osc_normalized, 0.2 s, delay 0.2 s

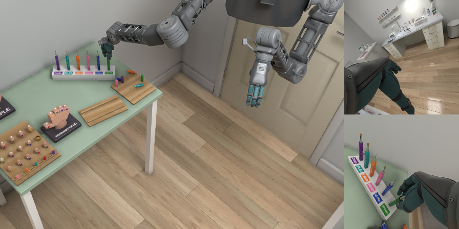R 142 -685 890, 9 6 -99, -77 -63 -11, 15, tips 15 32 124, 24 62 126, 6 61 125, -10 40 66. L 460 -3 1137, 0 0 -100, -100 0 0, 96, tips 15 12 123, 21 -106 124, 4 -106 125, -13 -107 122. Base. Camera 1638 -170 2301, -65 -7 -76, -19 98 7

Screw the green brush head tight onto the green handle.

[-0.001, -0.002, 0.003, -0.001, -0.002, 0.188, 0.68, 0.000, 0.000, 0.000, 0.000, 0.000, 0.000, 0.000, 0.000, 0.000, 0.000, 0.000, 0.000, 0.000, 0.000, 0.000, 0.000, 0.000, 0.000, -1.00, 0.000, 0.000, 0.000, 0.000, 0.000, 0.000, 0.000, 0.000, 0.000, 0.000, 0.000, 0.000, 0.000, 0.000, 0.000]
